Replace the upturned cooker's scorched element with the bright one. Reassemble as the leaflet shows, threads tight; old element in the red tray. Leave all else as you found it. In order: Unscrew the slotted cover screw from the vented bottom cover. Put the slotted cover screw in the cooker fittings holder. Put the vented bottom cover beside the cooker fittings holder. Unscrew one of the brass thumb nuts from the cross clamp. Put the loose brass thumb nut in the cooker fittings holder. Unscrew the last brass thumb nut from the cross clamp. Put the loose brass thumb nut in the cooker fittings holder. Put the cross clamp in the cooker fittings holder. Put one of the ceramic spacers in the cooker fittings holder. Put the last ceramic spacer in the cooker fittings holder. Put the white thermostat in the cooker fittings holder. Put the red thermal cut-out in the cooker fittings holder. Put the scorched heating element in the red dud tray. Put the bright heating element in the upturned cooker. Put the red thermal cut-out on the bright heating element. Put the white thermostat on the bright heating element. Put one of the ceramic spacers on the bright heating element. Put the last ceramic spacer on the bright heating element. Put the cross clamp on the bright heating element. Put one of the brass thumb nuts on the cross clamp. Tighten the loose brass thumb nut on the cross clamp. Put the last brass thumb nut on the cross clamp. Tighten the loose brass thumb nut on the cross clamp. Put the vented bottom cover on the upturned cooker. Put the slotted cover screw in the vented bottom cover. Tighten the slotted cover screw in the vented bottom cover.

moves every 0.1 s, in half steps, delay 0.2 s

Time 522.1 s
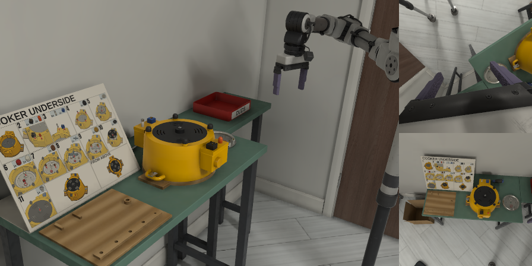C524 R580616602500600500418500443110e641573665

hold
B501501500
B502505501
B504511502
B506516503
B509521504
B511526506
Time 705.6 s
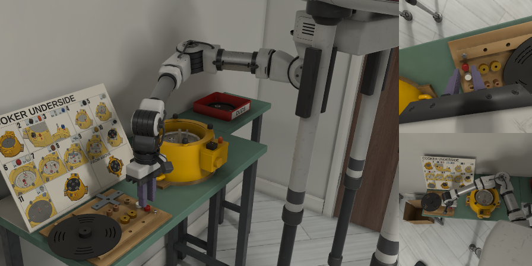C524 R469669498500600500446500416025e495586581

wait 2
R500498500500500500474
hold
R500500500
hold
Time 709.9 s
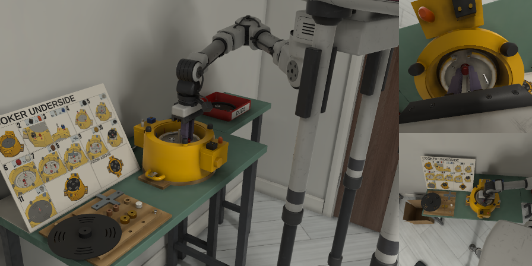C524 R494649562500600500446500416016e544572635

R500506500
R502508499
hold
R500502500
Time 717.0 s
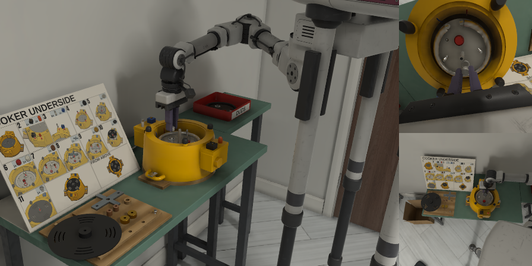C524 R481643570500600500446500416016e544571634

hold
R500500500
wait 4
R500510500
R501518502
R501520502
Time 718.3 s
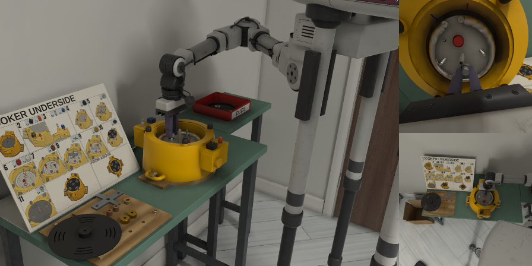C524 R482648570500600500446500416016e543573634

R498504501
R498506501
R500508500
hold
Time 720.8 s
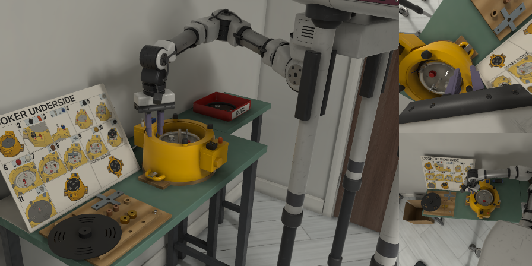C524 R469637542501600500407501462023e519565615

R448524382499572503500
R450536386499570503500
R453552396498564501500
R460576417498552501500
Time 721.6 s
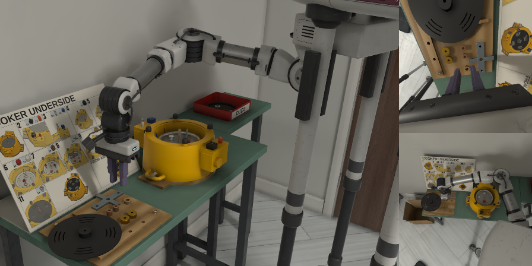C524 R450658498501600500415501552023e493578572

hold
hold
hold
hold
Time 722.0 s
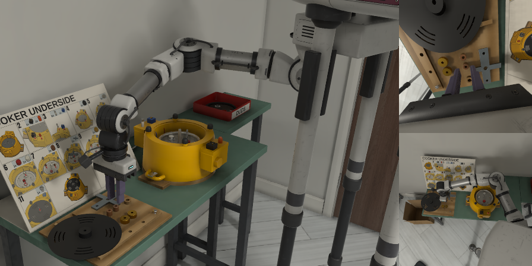C524 R449665497500600500416500555023e493580572

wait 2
R500516500
R498532501
R498536501
R500530500
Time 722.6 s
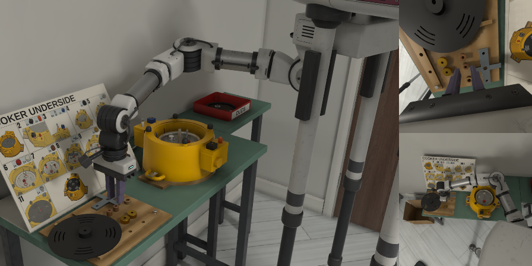C524 R449667497500600500416500555023e493582571

R500518500
R500506500
hold
R500500500500500500477
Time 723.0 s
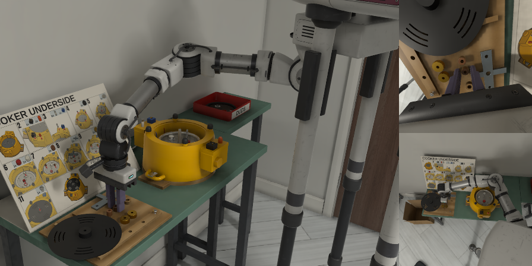C524 R449672497500600500416500555023e493584571

R500500500
hold
hold
hold
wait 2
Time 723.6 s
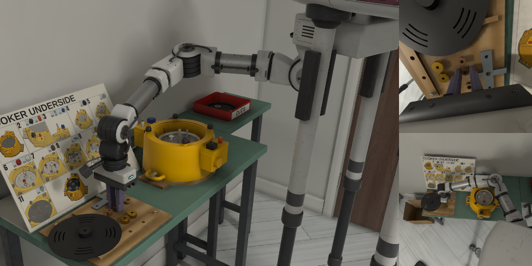C524 R449672497500600500416500555015e493584571

hold
R500474500
R502444503
R508410514
R518392529
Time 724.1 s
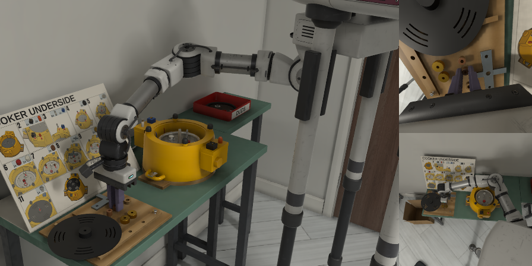C524 R449668497500600500416500555014e493581572

R533392555
R547408579501498497500
R557436599
R563458609
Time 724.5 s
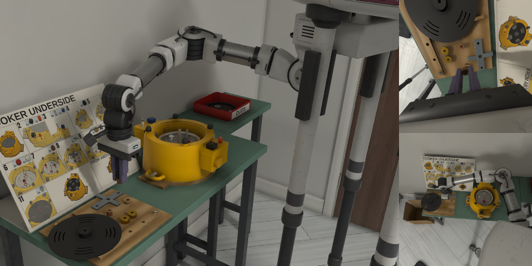C524 R454647505499600500416499555014e499568585

R567474616
R569482619
R569484619
R568484618
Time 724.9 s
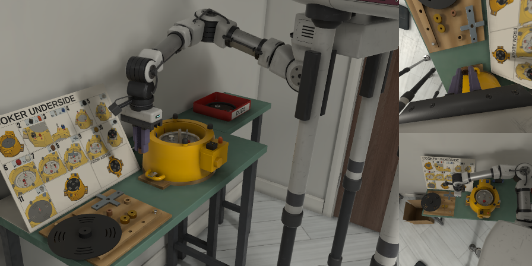C524 R467638528499600499416500554014e514561608

R568486618
R569488619502500499500e616494580
R568492618
R564496611501500497500
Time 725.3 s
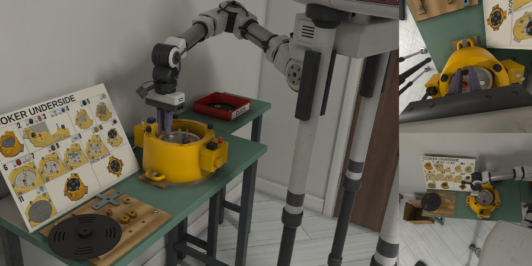C524 R481634553499600499416500554014e537557626

R550508585
R531516556
R515516526
hold
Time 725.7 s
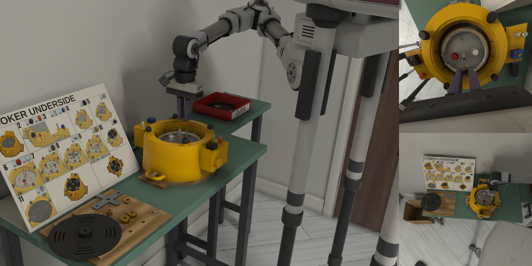C524 R492634572500600499416500554014e554558635

hold
hold
hold
hold
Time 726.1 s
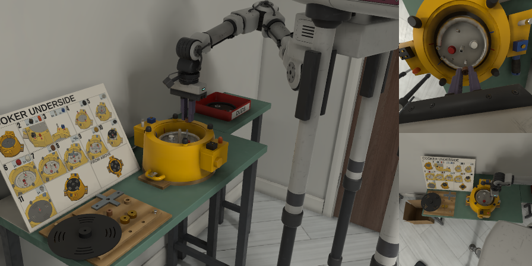C524 R494636575500600500416500554014e558559636

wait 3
R500514500
R499528503
R499530503
R500522500
R500518500
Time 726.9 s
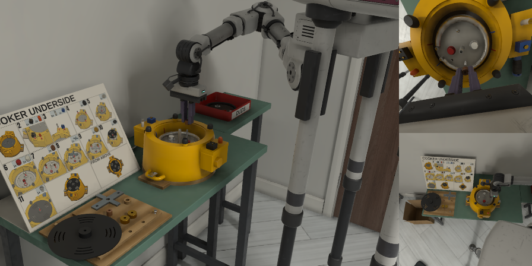C524 R494639575500600500416500554014e557560636

R500516500
R500510500
R500504500
hold
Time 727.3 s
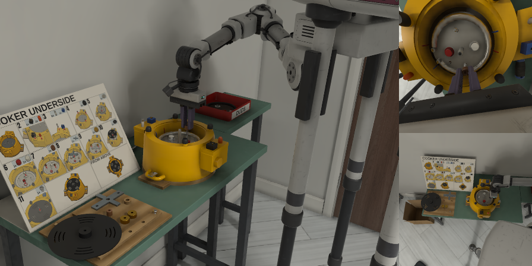C524 R494643575500600500416500554014e556562637

hold
R500520500
R501538502
R500538500500502500500
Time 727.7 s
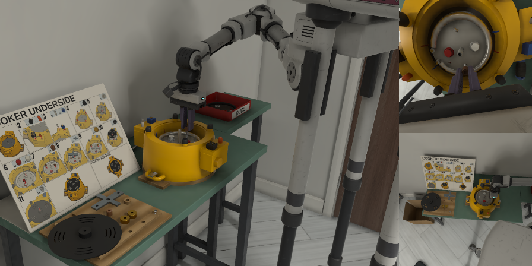C524 R494643575500600500416500554014e556562637

R500524500
R500512500
hold
hold
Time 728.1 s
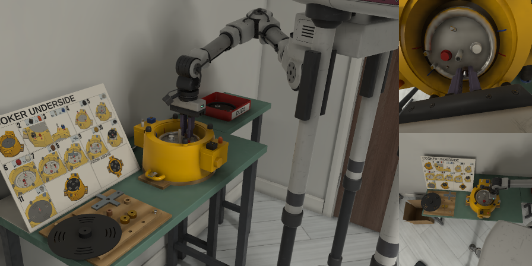C524 R494650575500600500416500555014e554566637

R500502500500500500510
R500502500500500500508
hold
hold
hold
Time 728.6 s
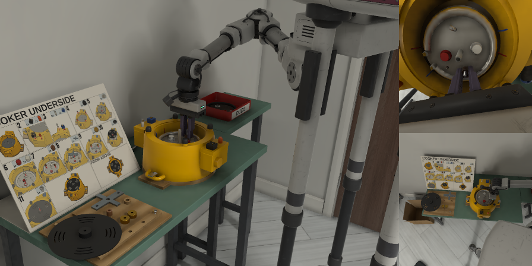C524 R494651575500600500416500555024e554566637

hold
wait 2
R500476500
R497452495
R485432474
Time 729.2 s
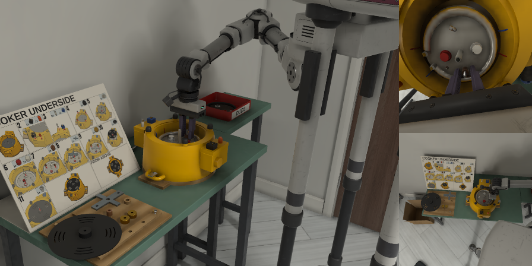C524 R494650575500600500416500555022e555565637

R470430446
R451448417
R440476396
R435498388
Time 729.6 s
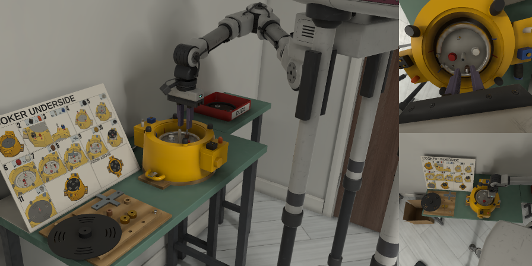C524 R490637568500600500416500555022e546559632

R434508386
R434514386
R434516386499500503500
R434516386
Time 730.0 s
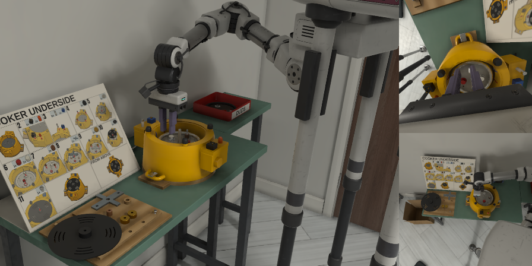C524 R476636544501600500416501555022e521560615

R435514388
R435516388
R435522388
R435534392
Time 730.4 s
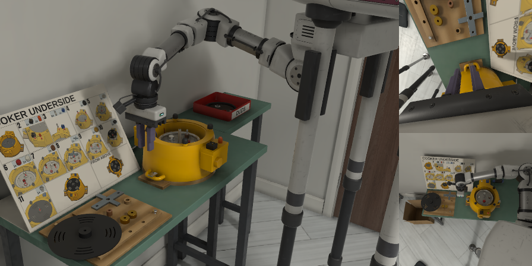C524 R463640520501600501416500555022e504564594

R439550399
R449574416
R461592439
R475586468
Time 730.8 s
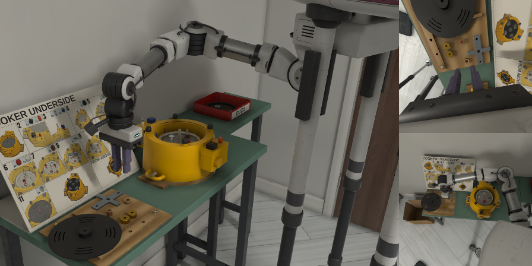C524 R450648498501600501416500555022e494574571

R489564488
R496536500
hold
R498502501498500501500
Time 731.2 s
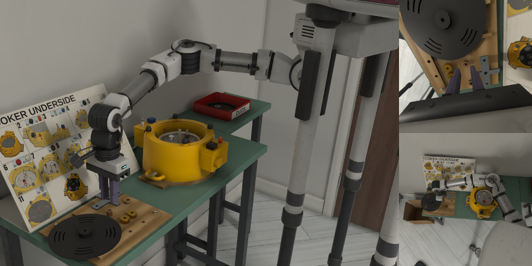C524 R446664492501600501416500555022e492582565

hold
hold
hold
hold
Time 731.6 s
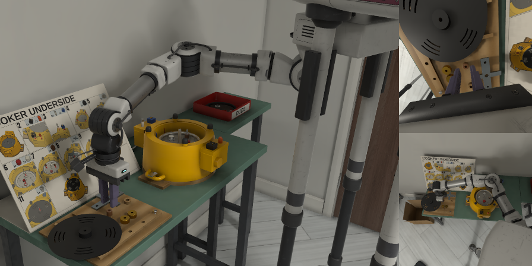C524 R446665492500600500416500555022e492582565

R498516501
R498532501
R498538501
R498530501
R500516500
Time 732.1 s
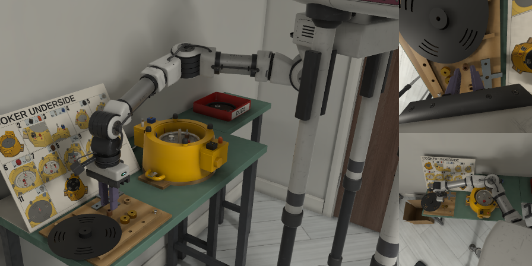C524 R446669492500600500416500555022e492585565

hold
R500500500
R500500500500500500477
hold
hold
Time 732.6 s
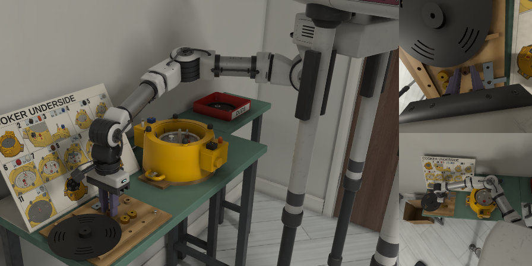C524 R446672492500600500416500554022e492586564

hold
hold
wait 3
R500474500
R501444502
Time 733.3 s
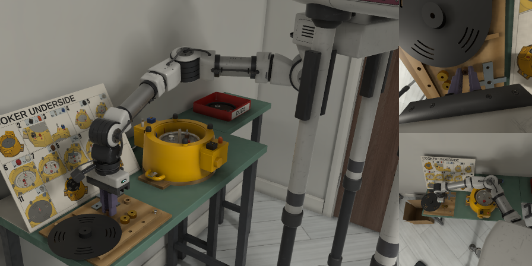C524 R446672492500600500416500554014e492586564

R508410514
R518392529
R532392553
R545406576
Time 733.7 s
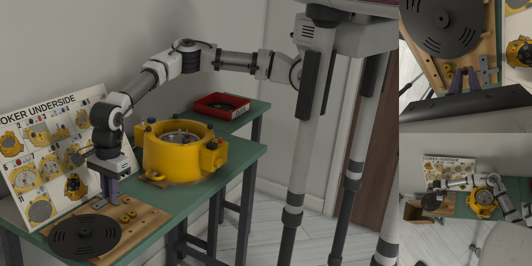C524 R447655495500600500416500555014e493576570

R556432599
R563454612
R565470617
R568478618
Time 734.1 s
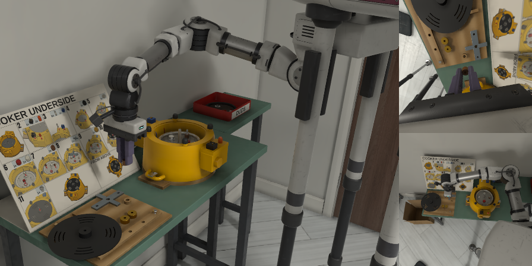C524 R458639513499600499416500555014e502565591

R569482619
R567484620
R566488619501500497500
R563494612
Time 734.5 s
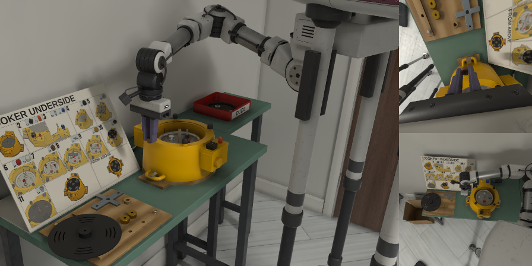C524 R470635535499600499416500555014e514560608

R548506586
R531516556
R516516528
hold
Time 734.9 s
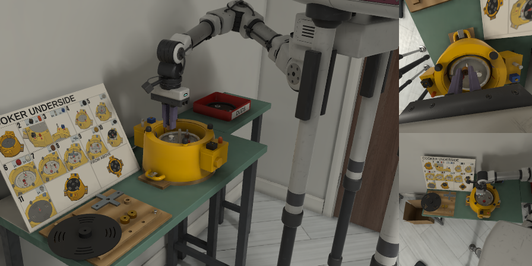C524 R481634555500600499416500555014e534558625

hold
hold
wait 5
R500514500
R498528501
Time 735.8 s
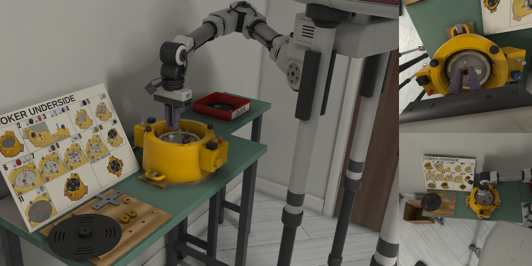C524 R483636557500600500416500555014e537559627

R498530501
R498522501
R500518500
R500518500
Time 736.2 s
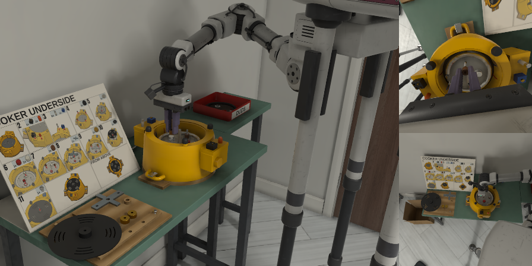C524 R482640557500600500416500555014e536561627

hold
R500504500
hold
hold
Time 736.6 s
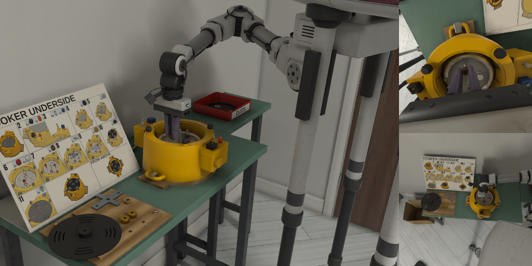C524 R482643557500600499416500554014e535563627

R500520500
R500538500
R498538501
R500524500
R500512500
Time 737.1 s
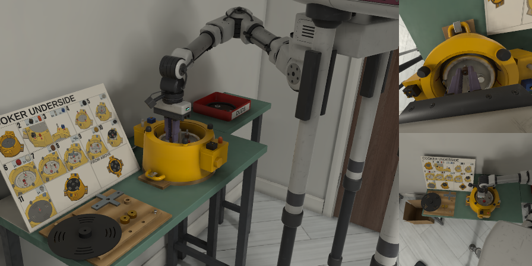C524 R482648557500600500416500554014e534565627

hold
hold
R500502500502500499510
R500502500502500499508
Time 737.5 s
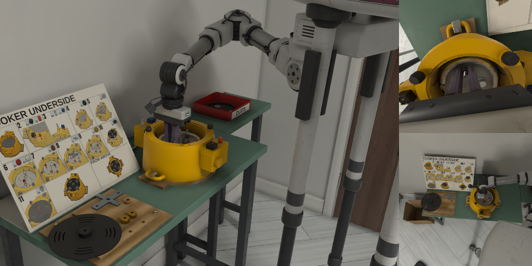C524 R482650557500600500416500554014e534566627

R500502500500500500500
hold
hold
hold
